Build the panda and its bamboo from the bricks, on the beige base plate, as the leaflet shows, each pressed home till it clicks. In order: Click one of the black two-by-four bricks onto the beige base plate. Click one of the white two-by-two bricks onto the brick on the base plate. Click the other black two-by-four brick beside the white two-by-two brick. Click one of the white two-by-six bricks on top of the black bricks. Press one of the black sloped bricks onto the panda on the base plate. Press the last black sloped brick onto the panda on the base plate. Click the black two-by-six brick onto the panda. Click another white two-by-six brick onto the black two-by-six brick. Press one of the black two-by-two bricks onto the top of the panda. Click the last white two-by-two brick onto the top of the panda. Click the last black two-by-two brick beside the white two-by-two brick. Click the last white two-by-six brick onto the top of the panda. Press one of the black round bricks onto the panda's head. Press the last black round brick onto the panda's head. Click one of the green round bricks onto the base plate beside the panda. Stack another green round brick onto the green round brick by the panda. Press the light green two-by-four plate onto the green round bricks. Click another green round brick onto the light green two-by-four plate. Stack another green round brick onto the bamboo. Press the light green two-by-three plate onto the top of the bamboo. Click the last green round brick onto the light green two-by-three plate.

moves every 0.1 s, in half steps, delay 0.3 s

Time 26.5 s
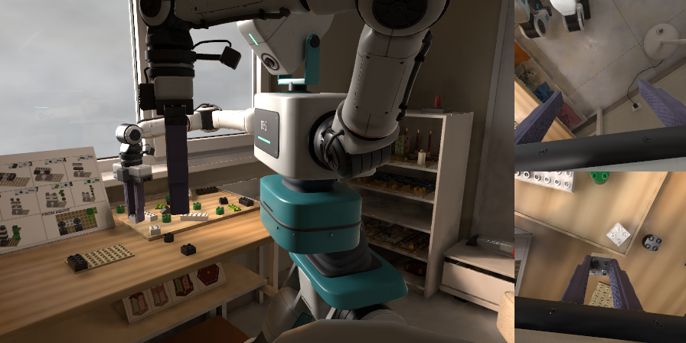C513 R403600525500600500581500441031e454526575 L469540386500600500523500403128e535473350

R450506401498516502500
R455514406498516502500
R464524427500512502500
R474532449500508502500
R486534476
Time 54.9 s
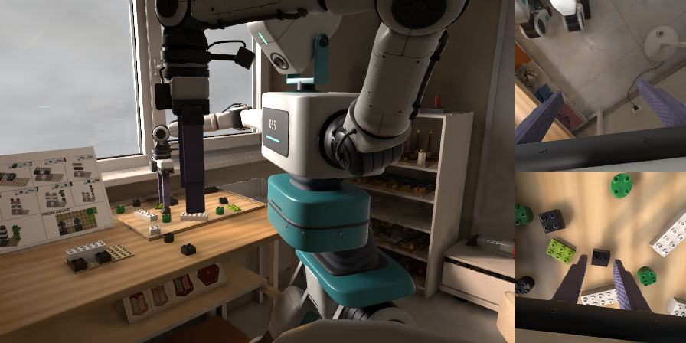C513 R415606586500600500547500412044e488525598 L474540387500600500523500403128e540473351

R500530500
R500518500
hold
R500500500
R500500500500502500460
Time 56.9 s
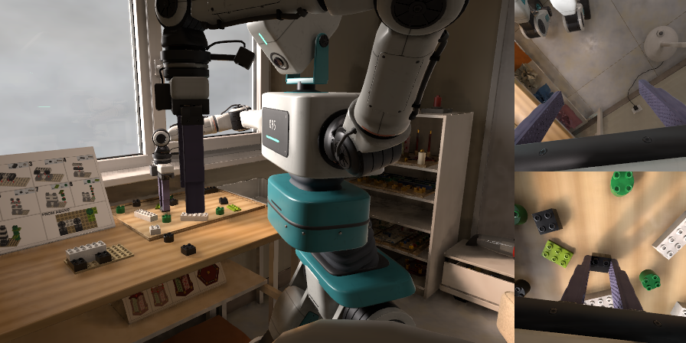C513 R415608585500600500549500413031e488526598 L474540387500600500523500403128e540473351

R490486423500464498500
R490488423500464498500e463496482
R488488423500464500500
R488490423498464500500
R488492423498464500500
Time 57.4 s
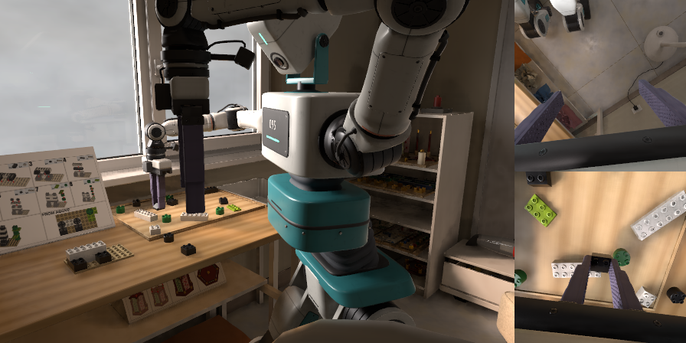C513 R413602565500600500572500431031e481526594 L474540387500600500523500403128e540472351

R484492422500464500500
R482492422500464500500
R482492424500464500500
R482494424498464500500
R480494424498466502500
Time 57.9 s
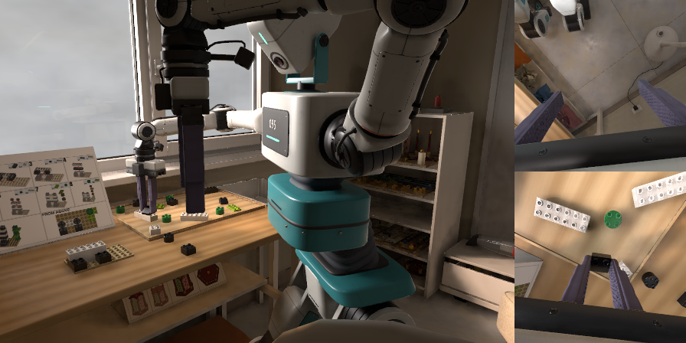C513 R409599544500600500591500459031e469526586 L474540387500600500523500403128e540472351

R478494425500466502500e456494452
R476494425500464500500
R476494425500464500500
R474496425500464500500
R472496425500464502500
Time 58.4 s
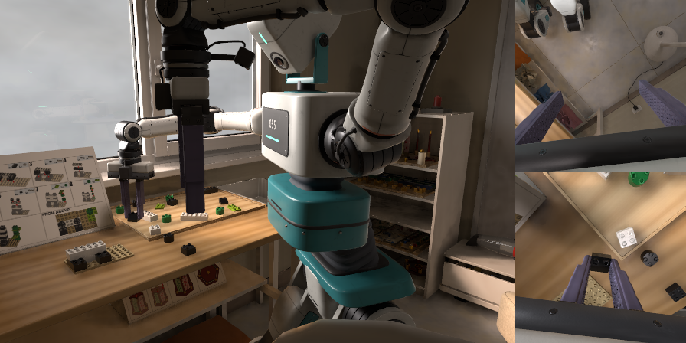C513 R404598523500600500600500492031e457526573 L474540387500600500523500403128e540472351

R472498425498464502500
R472498427498464502500
R470500428500464500500
R468500428500464502500
R466502428500466502500
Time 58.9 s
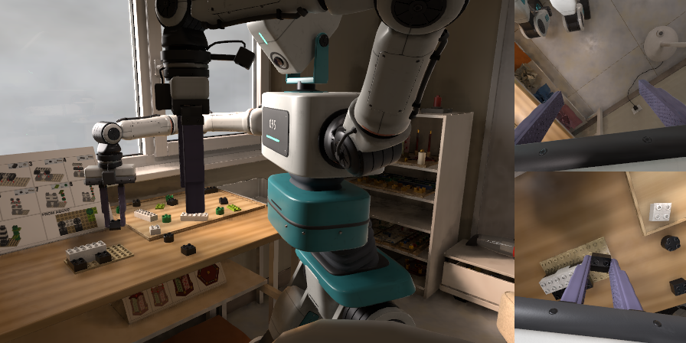C513 R397597503500600500596500527031e447527556 L474540387500600500523500403128e540472351

R464504429498466502500
R467510430498466502500
R471520444500472502500
R478528461500482502500
R487532480
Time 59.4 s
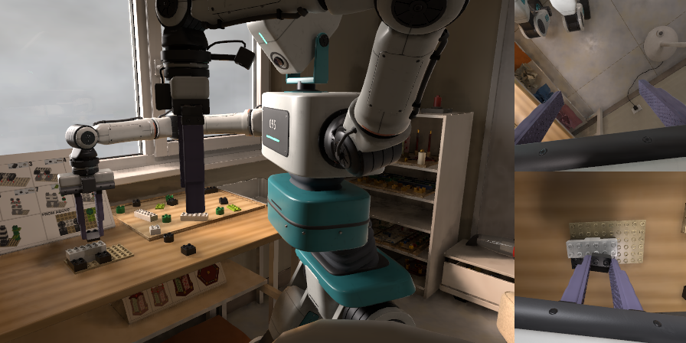C513 R388597483501600500582500557031e442528533 L474540387500600500523500403128e540472351

R495530495e500508490
R500518500
hold
R500500500500498500500
hold
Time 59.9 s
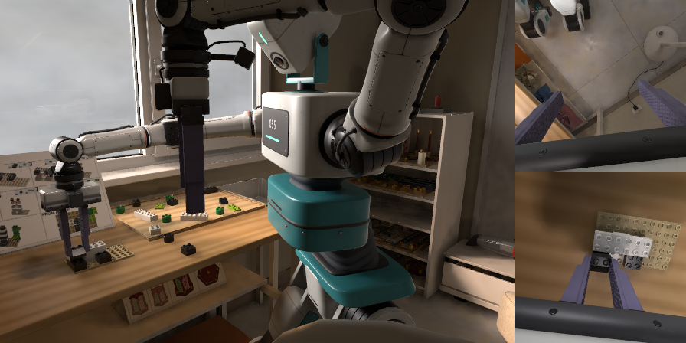C513 R384605476500600500575500566031e442530524 L474540387500600500523500403128e540472351

hold
R498504502
R497508505500498500500
R497512505
R498514502
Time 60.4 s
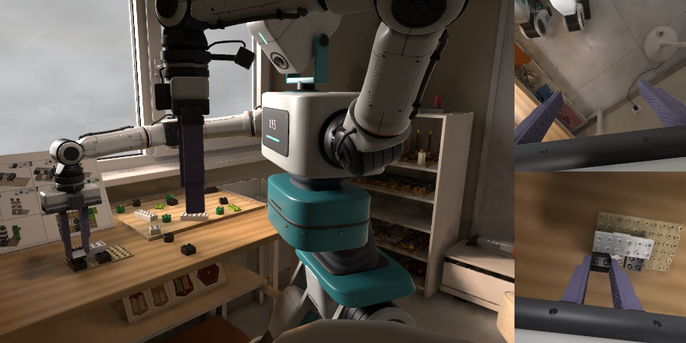C513 R384605476500600500575500566031e442531524 L474540387500600500523500403128e540472351

R500518500
R500524500
R500524500
hold
hold
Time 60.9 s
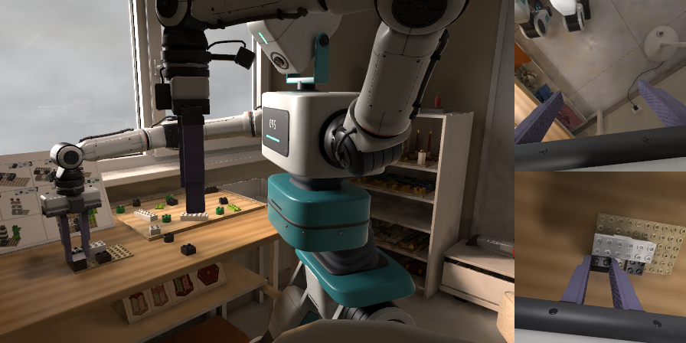C513 R383608477500600500574500567031e442532523 L474540387500600500523500403128e540472351

R500508500
R500502500500500500510
R500500500
hold
hold
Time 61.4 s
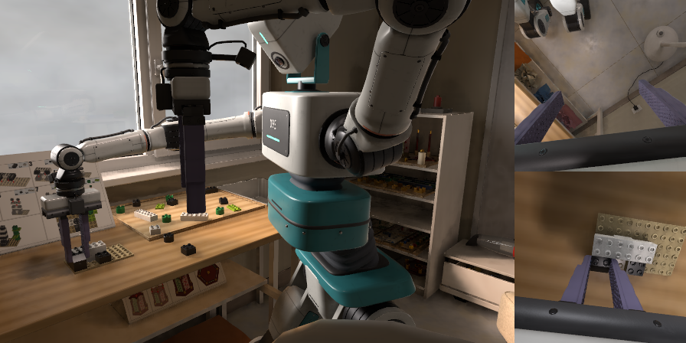C513 R383608477500600500574501567031e442532524 L474540387500600500523500403128e540473351

hold
hold
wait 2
R500478500
R503456506
R517440528
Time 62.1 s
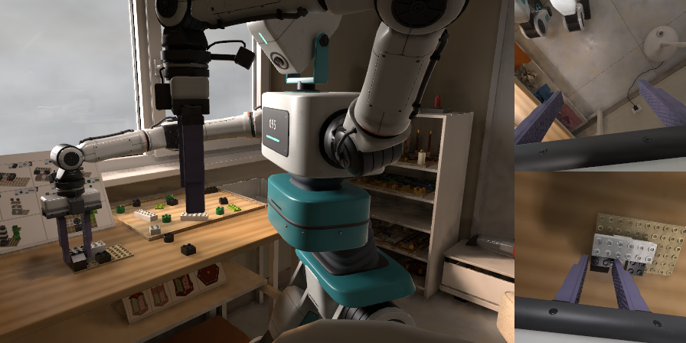C513 R383608477500600500574500567041e442532524 L474540387500600500523500403128e540472351

R530438552
R542450572500502498500e510470602
R550464585500504498500
R555478595502504498500
R558486596502504498504
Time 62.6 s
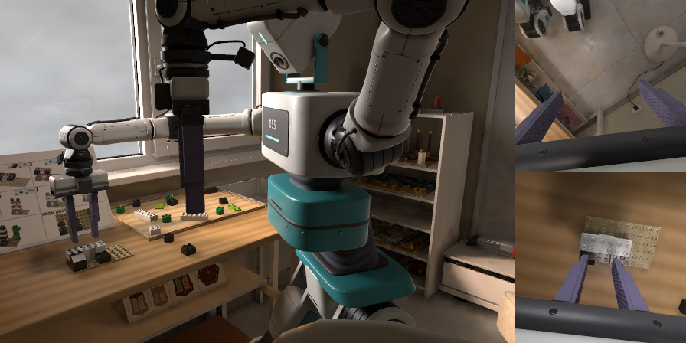C513 R389594486499600500575501566041e442526540 L474540387500600500523500403128e540472351

R558492596500504498500
R558496596500504498500
R558500598499504496500
R558502596499504496500
R558506596502504498500e569492578
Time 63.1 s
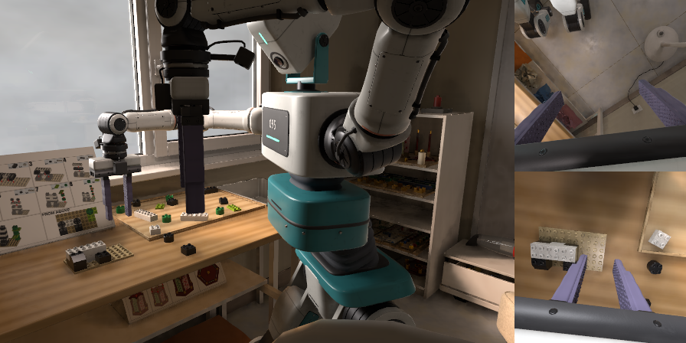C513 R404590512498600500577501564045e454524569 L474540387500600500523500403128e540473351

R556506596502504498500
R556506596500504498500
R556508596500504498500
R556510596502504498500
R555510595502504498500
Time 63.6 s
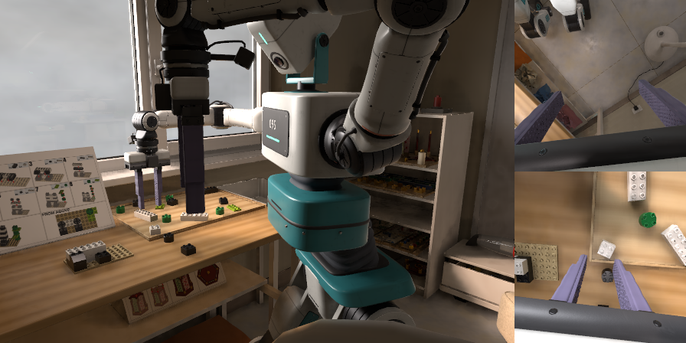C513 R420591538499600500580501561045e475524590 L474540387500600500523500403128e540473351

R555510595500504498500
R555512595500506500500
R557514594
R555514595502504498500
R555516595502504498500
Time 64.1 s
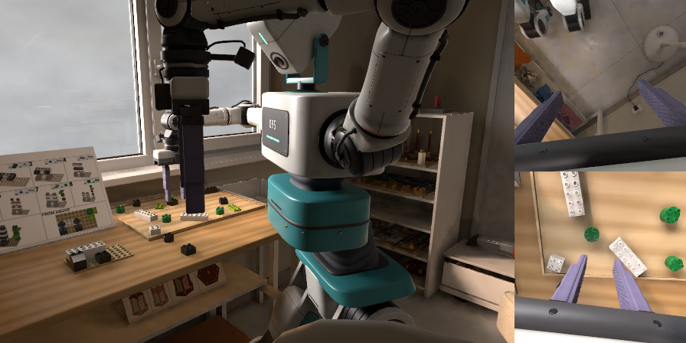C513 R435594564499600499582501557045e500523602 L474540387500600500523500403128e540473351

R555518595502504500500e582500505
R555520593500504500500
R553522591500504500500
R547524580502504500500
R537526565502504500500
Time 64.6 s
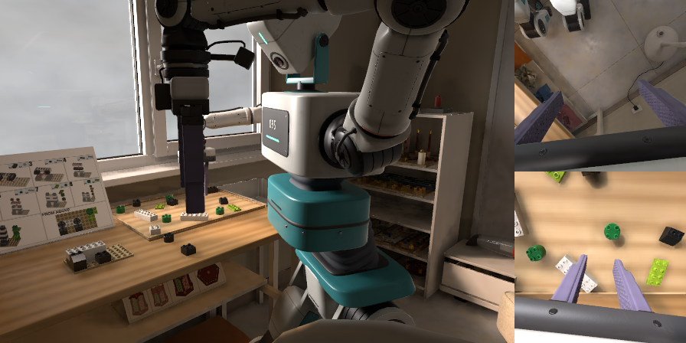C513 R450599590500600500584500554045e524522604 L474540387500600500523500403128e540473351

R523526541
R511524520500502498500
R503514508
hold
hold
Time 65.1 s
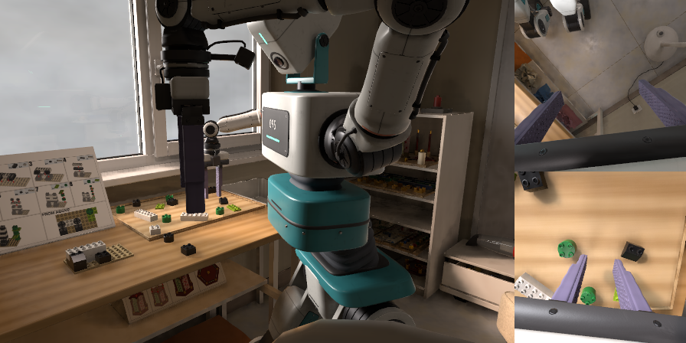C513 R459605605500600500586500552045e532520603 L474540387500600500523500403128e540473351

R505490505500504502500
R512480514500510500500
R527482528500514500500e532504495
R537490541500518500500
R537502543500518500500
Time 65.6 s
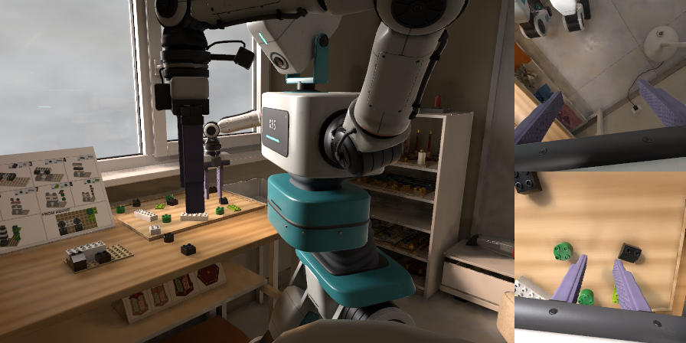C513 R460604606500600500587500549045e533520603 L474540387500600500523500403128e540473351

R532512533500516500500
R517516520502510500500
R505516507502504500500
R500510502
hold
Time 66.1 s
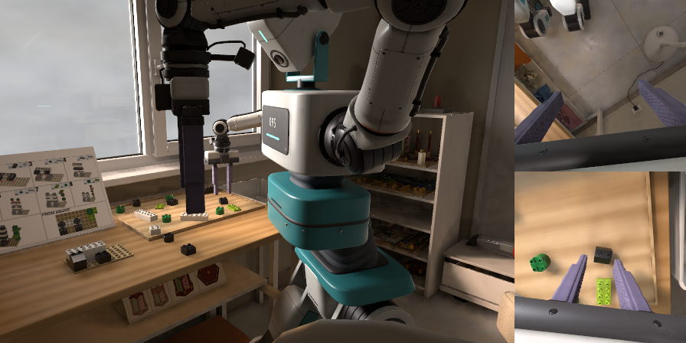C513 R468605615500600500593500536045e540520601 L474540387500600500523500403128e540472351

R500500500
hold
R500502500e502512500 Le502510502
R500512500
R500522500
R500528500
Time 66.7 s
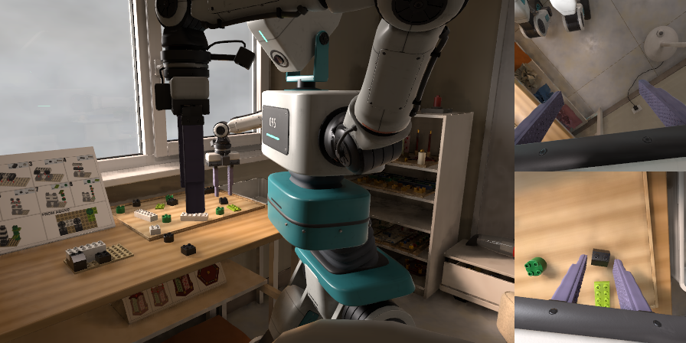C513 R468606616500600500594500535045e540521601 L474540387500600500523500403128e540472351

R500530500
R500518500
hold
hold
R500500500498500500460
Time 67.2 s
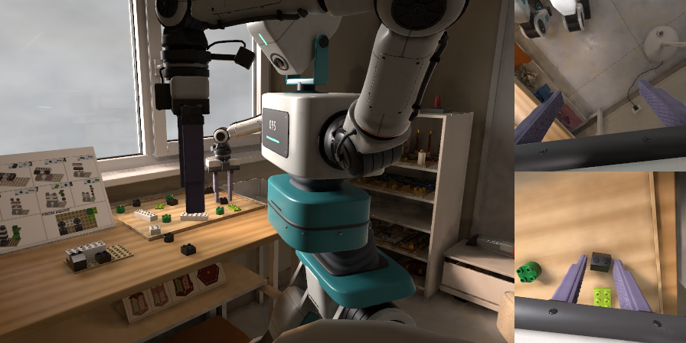C513 R468613616500600500594500535045e539522602 L474540387500600500523500403128e540473351

R500500500498500500460
R500500500500500500460
hold
R500500500500500500469
hold
hold
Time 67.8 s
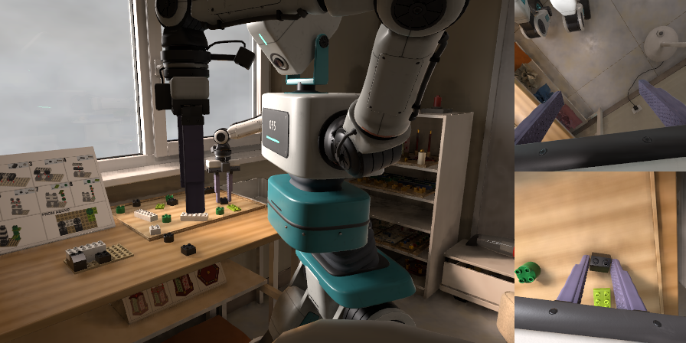C513 R469613616500600500594500535031e539522602 L474540387500600500523500403128e540473351

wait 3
R497484496
R494468491
R483464468500498500500
R468468440500494500500
R455474420500492500500e465502508
R449480409500492500500e451508510
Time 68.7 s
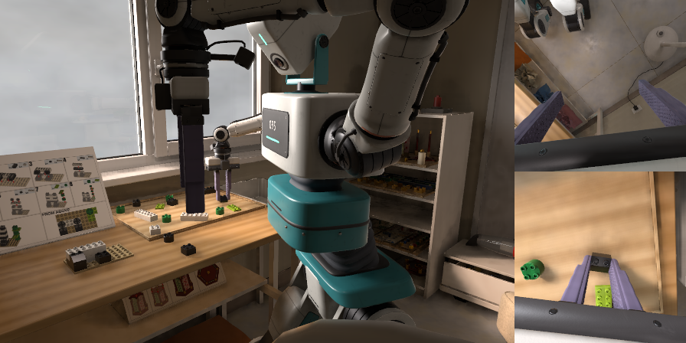C513 R467608614500600500594500535031e539521602 L474540387500600500523500403128e540473351

R446484403500492500500e439510510
R446486403500492500500
R446488403498492500500
R446490403498492500500
R444490404498492500500
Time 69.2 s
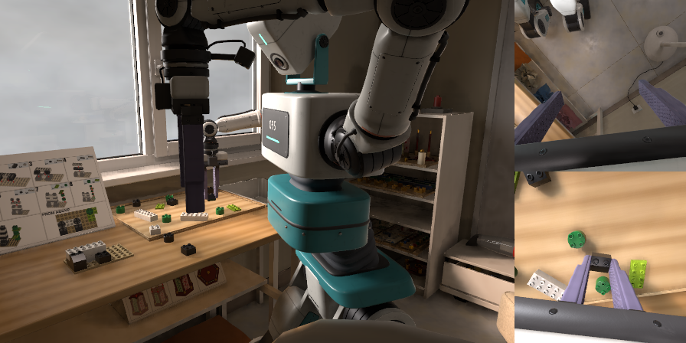C513 R455602591500600501591500542031e525522604 L474540387500600500523500403128e540473351

R444492404500492500500
R444492404500492500500
R446492403498492500500
R446494403498492500500
R446494403500492500500
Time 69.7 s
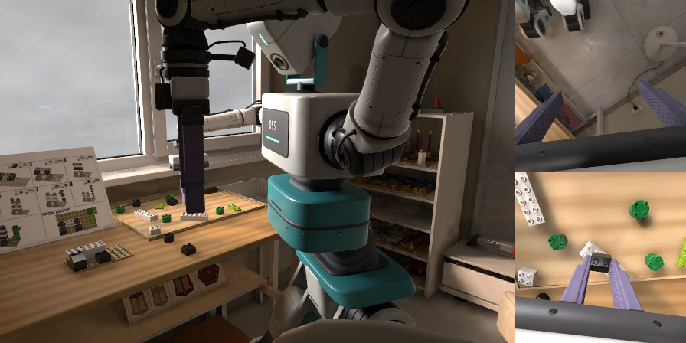C513 R439599564500600501587500549031e500524602 L474540387500600500523500403128e540473351

R446494403500492500500e405500452
R444494404498492502500e410498445
R444496404498492502500e415498438
R446496403500492502500
R446496403500492502500
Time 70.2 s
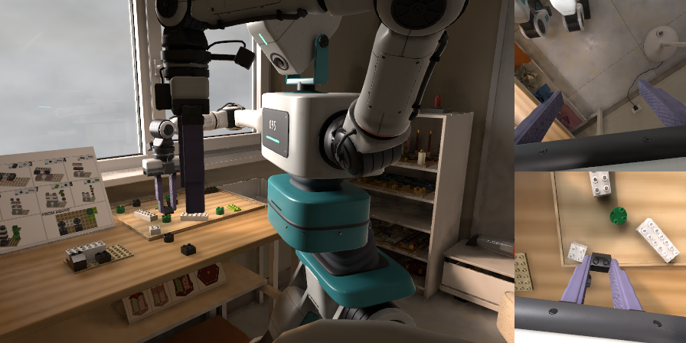C513 R425597538501600500583499555031e474525590 L474540387500600500523500403128e540472351

R446498403498492500500
R444500404498492500500
R444502404498492502500
R447506405499492504500e451500407
R449510409500492502500e461502405
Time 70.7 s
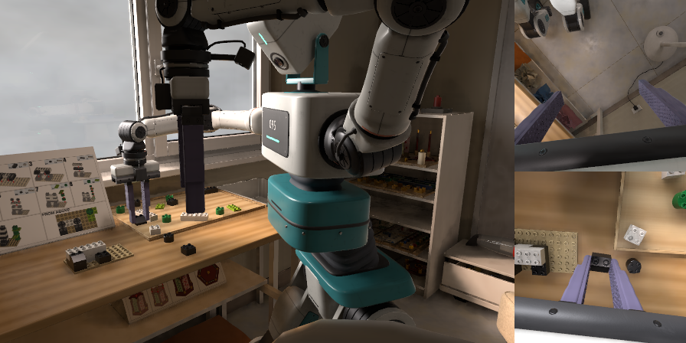C513 R410597511501600500579499561031e453526568 L474540387500600500523500403128e540473351

R459518430500494502500e474508423
R470528452498496502500e486514448
R482532478e494516475
R495530495e499510494
R500520502e500508502
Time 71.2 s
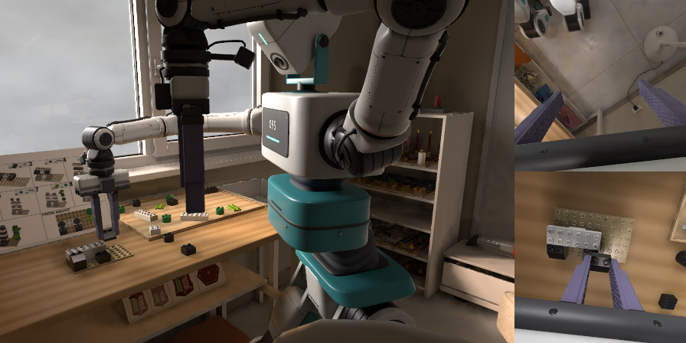C513 R397600488501600501575499566031e444528545 L474540387500600500523500403128e540473351

hold
R500500500
hold
hold
R498504502
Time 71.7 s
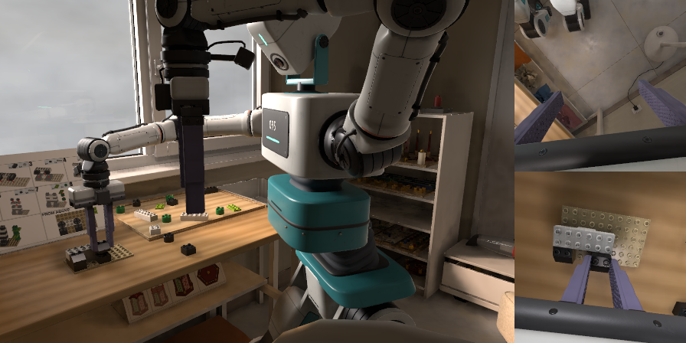C513 R396605487500600500574500567031e444529544 L474540387500600500523500403128e540473351

R497508505
R498510502
R500512500
R500518500
R500524500
R500522502
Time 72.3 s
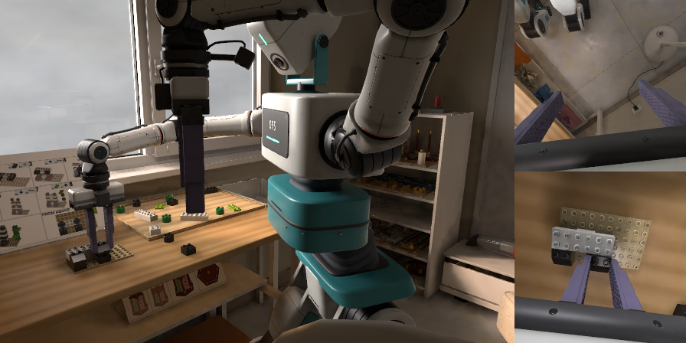C513 R396607487500600500574500567031e444530544 L474540387500600500523500403128e540473351

R500516502502500500500
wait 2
R500508502
R500502502500500500510
R500500500
hold
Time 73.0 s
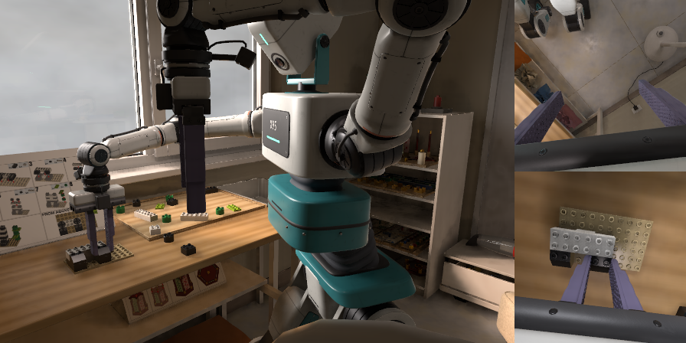C513 R395608487500600500574500567031e444531544 L474540387500600500523500403128e540473351

hold
hold
hold
R500478502
R501458508
R509450529500506500500
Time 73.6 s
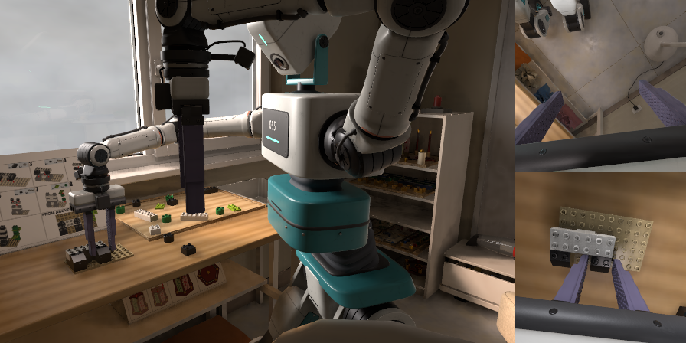C513 R395608487500600500574500567041e444531544 L474540387500600500523500403128e540473351

R517456556502516500500
R523466581500524500500e526478577 Le498500500
R530478599500528498500
R533488606500530498500
R533494606500530498503
